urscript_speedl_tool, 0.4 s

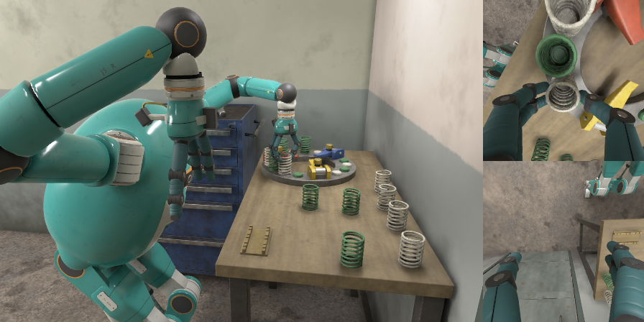R -85 218 525, 0 100 0, 17 0 98, 126, tips 0 -75 146, 12 74 147, -12 74 147. L 155 394 1246, 0 100 0, 90 0 43, 41, tips 0 29 145, 12 -29 146, -12 -29 146. Base. Camera 1287, -1 31 95, 100 2 0

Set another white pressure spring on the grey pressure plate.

speedl(in_tool([0.000, 0.000, 0.000, 0.00, 0.00, 0.00]), a=5) # right
rq_move(0) # right
set_thumb([0.000, 0.000, 0.000]) # right
set_index([0.000, 0.000, 0.000]) # right
set_middle([0.000, 0.000, 0.000]) # right
speedl(in_tool([-0.001, 0.001, -0.002, 0.00, 0.00, 0.00]), a=5) # left
rq_move(159) # left
set_thumb([0.000, 0.060, 0.016]) # left
set_index([0.000, -0.048, 0.010]) # left
set_middle([0.000, -0.048, 0.010]) # left
set_base([0.000, 0.000, 0.000])
